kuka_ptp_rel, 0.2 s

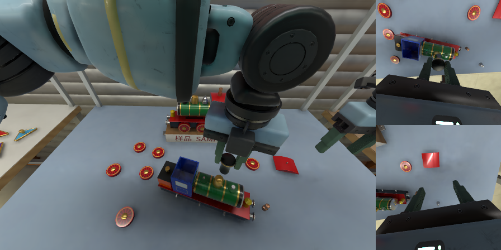R joints 149 70 -101 115 -76 99 -135, 442 -363 179, 0 1 -100, 0 -100 -1, 70. L joints 148 2 -92 97 116 -87 77, 381 -75 204, 0 1 -100, -30 -95 -1, 30. Torso joints 324. Base. Camera 223 3 449, 73 3 -69, 4 -100 0

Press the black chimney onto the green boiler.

R: PTP_REL {A1 0.03, A2 -0.06, A3 0.02, A4 -0.01, A5 0.03, A6 0.03, A7 0.05}
R: GRIP(70.4)
L: PTP_REL {A1 -0.62, A2 -3.78, A3 -0.74, A4 0.04, A5 -0.85, A6 2.24, A7 3.21}
L: GRIP(0.0)
